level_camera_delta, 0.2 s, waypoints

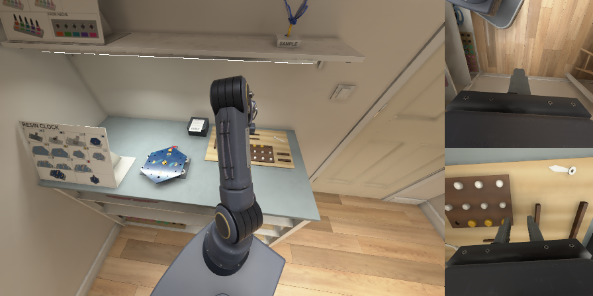R 112 609 588, 0 100 0, -100 0 7, 32. L -386 435 -267, 0 100 1, -13 0 -99, 0. Base. Head -54 49. Camera 686, 0 75 66, 100 0 0

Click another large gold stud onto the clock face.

R555501506500512500500 L500500500500500500500 B500500500 E501500
